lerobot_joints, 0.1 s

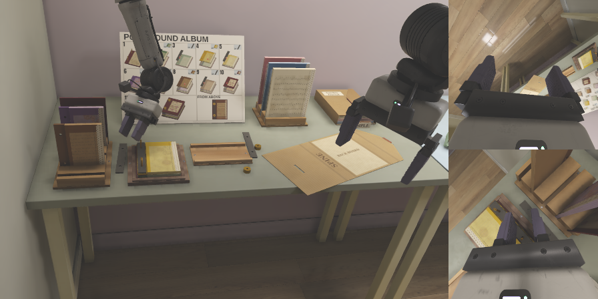R joints 23 58 -111 82 -60 -51 -31, 253 -441 96, 74 1 -67, 4 -100 3, 30. L joints 39 39 -52 110 55 -92 -139, 473 183 389, 9 -14 -99, -24 -96 12, 94. Torso joints 758. Base. Camera 1021 177 693, -77 -33 -54, -45 89 9
{"right_j1.pos": 22.9, "right_j2.pos": 58.0, "right_j3.pos": -111.0, "right_j4.pos": 82.2, "right_j5.pos": -59.5, "right_j6.pos": -50.8, "right_j7.pos": -31.3, "right_grip.pos": 32, "left_j1.pos": 39.1, "left_j2.pos": 39.4, "left_j3.pos": -52.3, "left_j4.pos": 110.2, "left_j5.pos": 55.5, "left_j6.pos": -92.0, "left_j7.pos": -139.2, "left_grip.pos": 100, "t1.pos": 758.1, "forward.pos": 0.0, "left.pos": 0.0, "turn_left.pos": 0.0}

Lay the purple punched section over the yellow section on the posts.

{"right_j1.pos": 21.2, "right_j2.pos": 58.2, "right_j3.pos": -108.2, "right_j4.pos": 84.4, "right_j5.pos": -51.6, "right_j6.pos": -55.3, "right_j7.pos": -32.3, "right_grip.pos": 32, "left_j1.pos": 39.1, "left_j2.pos": 39.4, "left_j3.pos": -52.3, "left_j4.pos": 110.2, "left_j5.pos": 55.5, "left_j6.pos": -92.0, "left_j7.pos": -139.2, "left_grip.pos": 100, "t1.pos": 758.1, "forward.pos": 0.0, "left.pos": 0.0, "turn_left.pos": 0.0}
